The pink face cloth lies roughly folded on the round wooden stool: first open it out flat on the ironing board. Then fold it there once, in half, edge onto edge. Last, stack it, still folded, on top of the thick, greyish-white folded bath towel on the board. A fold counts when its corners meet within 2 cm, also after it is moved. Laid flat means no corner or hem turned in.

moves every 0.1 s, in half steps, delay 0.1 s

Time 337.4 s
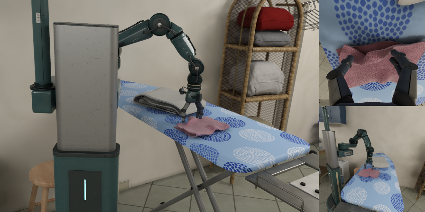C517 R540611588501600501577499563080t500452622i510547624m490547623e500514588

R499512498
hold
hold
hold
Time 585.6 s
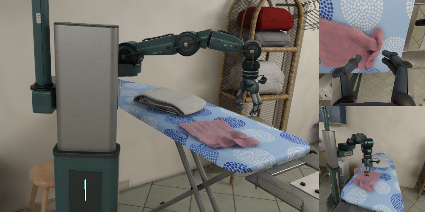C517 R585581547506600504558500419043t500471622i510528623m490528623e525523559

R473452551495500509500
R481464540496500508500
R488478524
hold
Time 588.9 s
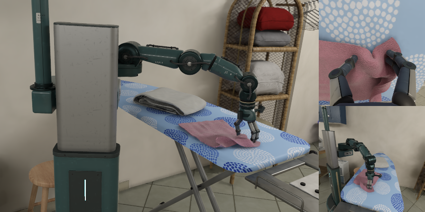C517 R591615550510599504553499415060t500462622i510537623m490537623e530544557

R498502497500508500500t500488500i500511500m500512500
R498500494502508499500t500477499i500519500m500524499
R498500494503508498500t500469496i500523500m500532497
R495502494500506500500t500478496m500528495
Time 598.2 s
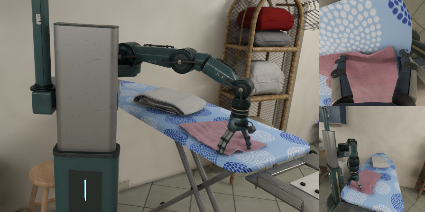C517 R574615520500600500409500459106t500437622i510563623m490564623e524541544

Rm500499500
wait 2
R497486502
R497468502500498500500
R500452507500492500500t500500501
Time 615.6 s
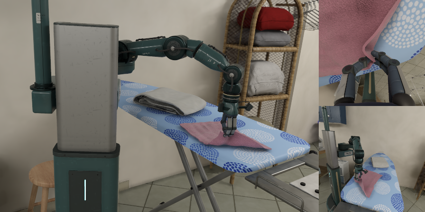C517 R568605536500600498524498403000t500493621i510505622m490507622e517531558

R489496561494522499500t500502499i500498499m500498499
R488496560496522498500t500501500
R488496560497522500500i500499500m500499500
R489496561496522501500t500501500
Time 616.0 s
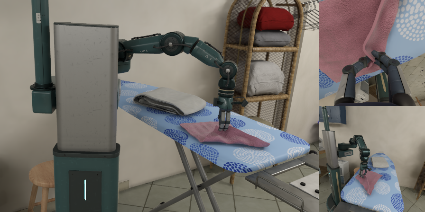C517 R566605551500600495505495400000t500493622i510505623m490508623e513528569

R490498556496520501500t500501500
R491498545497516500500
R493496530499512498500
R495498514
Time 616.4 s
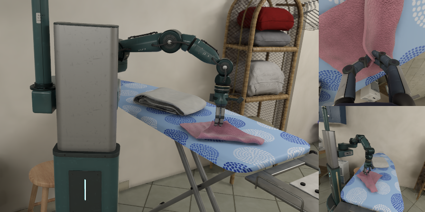C517 R564604561499600492492492401000t500492622i510506623m490508623e512527575

hold
Rt500501500
hold
hold
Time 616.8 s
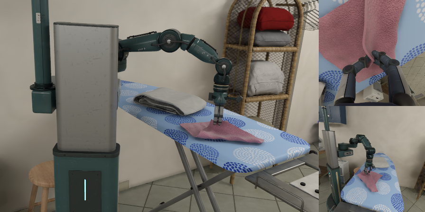C517 R564604563499600492489492401000t500492622i510506624m490508623e511527576

R487498510498498501500
R476498521497496500500
R468496527497496500500
R464496528497494500500
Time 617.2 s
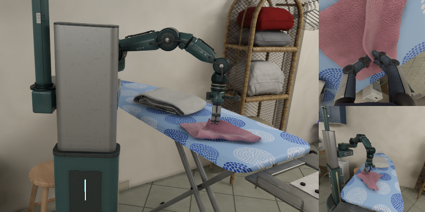C517 R561604566499600491491491401000t500492622i510506624m490508623e509526578

R462498527497490500500
R461500522498486501500
R463498518498486501500
R469498516498490501500e473494514
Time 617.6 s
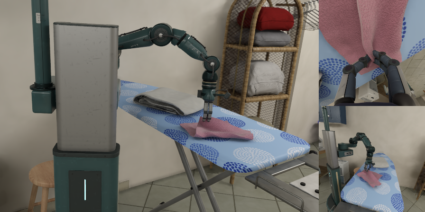C517 R552604572500599489501489401000t500492622i510506624m490508623e501521583

R482498509498494501500
hold
hold
hold
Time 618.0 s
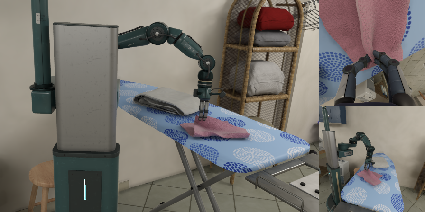C517 R550604573500599488504488401001t500492622i510506624m490508623e499521584

R499500498
hold
R499500498
hold
R499498498
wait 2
R487498500499494498500
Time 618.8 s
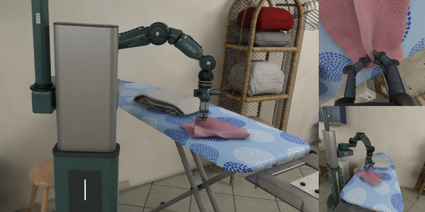C517 R550604573500599488503488401001t500492622i510506624m490508623e499521584

R476496501499488498500
R468494504502482499500
R465494504501480502500
R466496501500478500500
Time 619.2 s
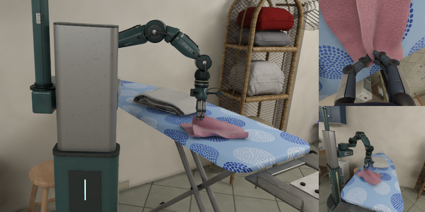C517 R545603573502599488514488402001t500492622i510506624m490508623e494518584

R466496498500478500500
R469496499500482500500
R476496498500486500500
R486498498500490500500
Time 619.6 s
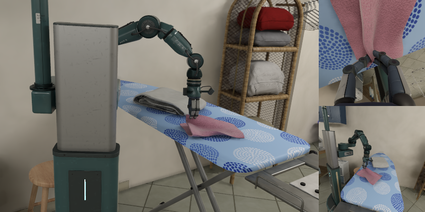C517 R538603573503599489528488405001t500492622i510506624m490508623e488514584

hold
hold
hold
hold
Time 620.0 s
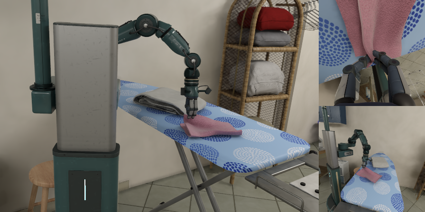C517 R537602573504599489531488406001t500492622i510506624m490508623e487514584

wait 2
R498500501
R498502507
R494506512500498500500
R494510512500496500500
R495514509500496500500
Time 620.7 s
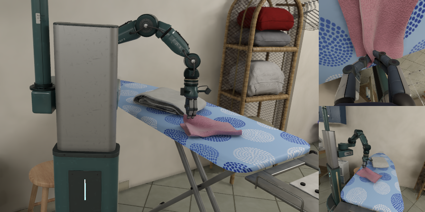C517 R536604575504599489532488406001t500492622i510506624m490508623e487514585

R496516508
R498514507500498500500
R500508503
R500502500
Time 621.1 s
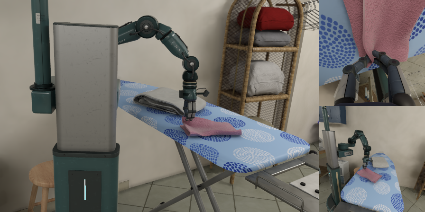C517 R536607577504599489534488407001t500492622i510506624m490508623e488516586

R499500498
hold
R499500498
R500506500
R503514500
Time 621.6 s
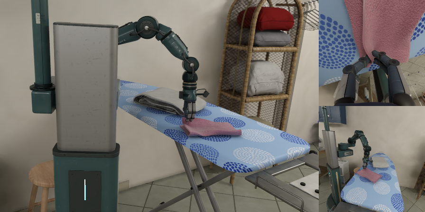C517 R536607577504599489534488407001t500492622i510506624m490508623e488516586

R503518500
R503516500
R502510499
hold
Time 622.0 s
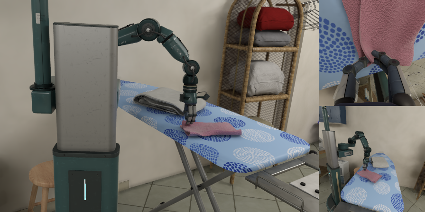C517 R537611577504599489534488407001t500492623i510506623m490508623e490518586

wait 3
Rt500500499i500499500m500499500
R499500498t500497500i500503500m500503500
R499500496t500492500i500509500m500507500
R501500494t500491500i500512500m500509500
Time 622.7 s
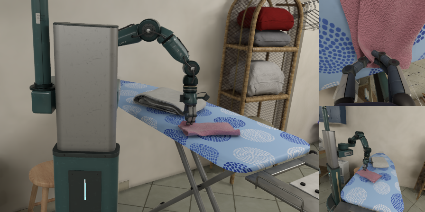C517 R537611577504599489534488407002t500491622i510506623m490508623e490519586

Ri500510500m500508500
R500500497t500496500m500505500
R500498497m500502500
R501498494
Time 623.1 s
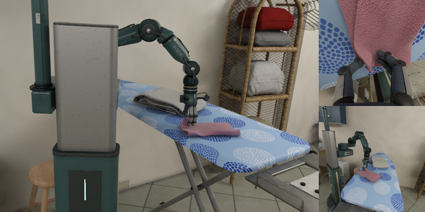C517 R537611576504599489534488407021t500482622i510517623m490518623e490519585

hold
R499500498
hold
hold
R507500502500502500500
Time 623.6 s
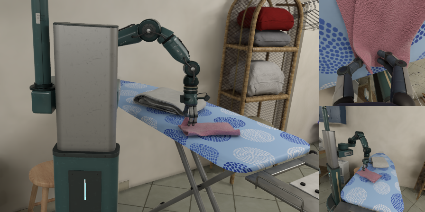C517 R537611575504599489534488407022t500481622i510518623m490518623e490519585

R515502503500504500500
R521502504500504500500
R521502504500504500500
R518502504500506500500
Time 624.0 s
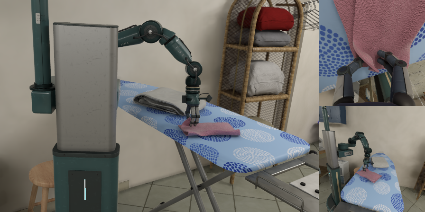C517 R541611576503599488532488406022t500481622i510518623m490518623e493521586

R518502504500506500500
R520500503502504499500
R518500504502504499500
R518502504500504500500
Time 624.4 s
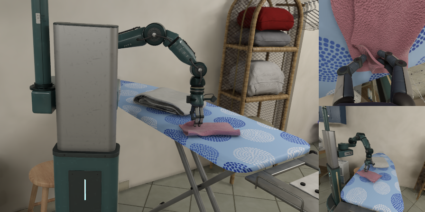C517 R544612577503599489528488405022t500481622i510518623m490518623e496522586

R521502504500504500500
R522500503500504500500
R522500503500504500500
R522500503
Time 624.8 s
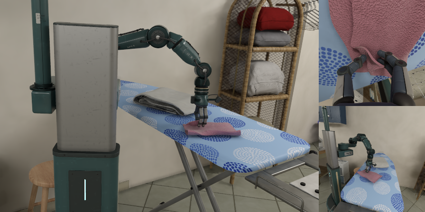C517 R549612578502599488525488404022t500481622i510518623m490518623e499525587

R522500503502504499500
R522498503
R524498502499504498500
R522500503
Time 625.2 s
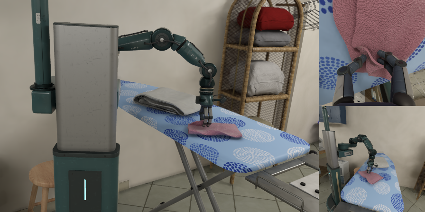C517 R555612579502599489522489403022t500481622i510518623m490518623e504528587

R520500503500502500500t500499499
R511498501
hold
hold
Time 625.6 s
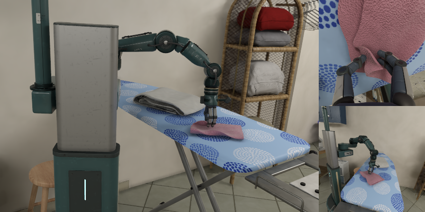C517 R559612580502599488521488403022t500481622i510518623m490518623e507529587

hold
Ri500499500m500499500
Rt500503500i500496499m500497499
R497494500506500501500t500506498i500494498m500494498
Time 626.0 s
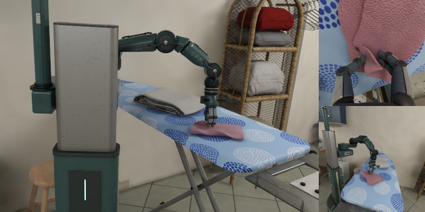C517 R559612580502599488521488403021t500481621i510517623m490517623e507529587

R494490502511500501500t500507498i500493498m500494498
R489488506511500501500t500504499i500496499m500496499
R487490510511500501500t500500501i500499500m500499500e492498496
R485496514510500503500m500500501
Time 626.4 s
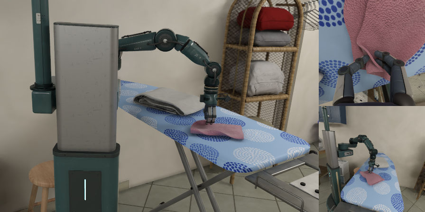C517 R557610581501600497521496402010t500487620i510511622m490512621e505527585

R484500515507500502500t500498501i500501501m500501501
R484500515507500502500
R484498515508500501500
R484498515508500501500t500499501
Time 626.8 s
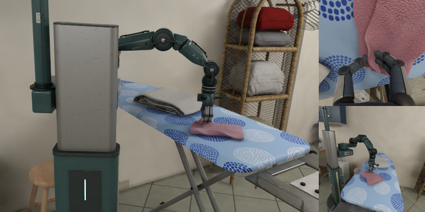C517 R554610585499600502521502402013t500485621i510512622m490513622e504527586

R484498512507500502500i500501501
R490498507m500501501
hold
Ri500499500m500500501
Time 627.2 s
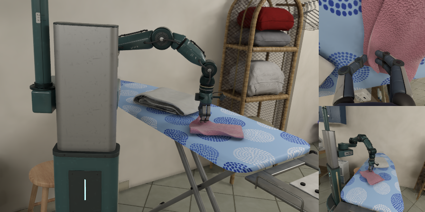C517 R552610587498600505521505402015t500484622i510513623m490514623e503526586

Rm500499500
R496500501
R490500507503500500500t500498500i500502500m500502500
R485500514t500494500i500507500m500507500
R483500518503500500500t500492500i500510500m500510500
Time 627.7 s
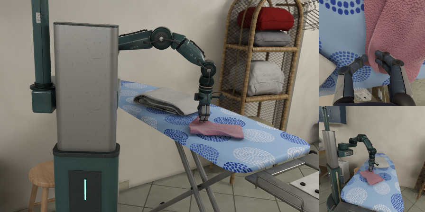C517 R551611589498600506521507402018t500482622i510515623m490515623e502525587

R482500519504500499500i500509500
R482500519504500499500m500505500
R483496518503500500500
R483486518
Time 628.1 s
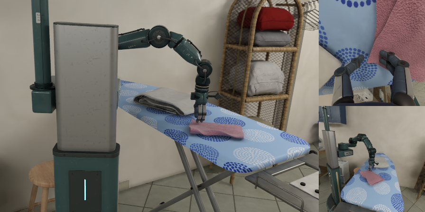C517 R547610593498600509521509403032t500476622i510523623m490523623e499524588

R485474517
R487462513497502500500
R489452506494502499500
R492446493494504499500
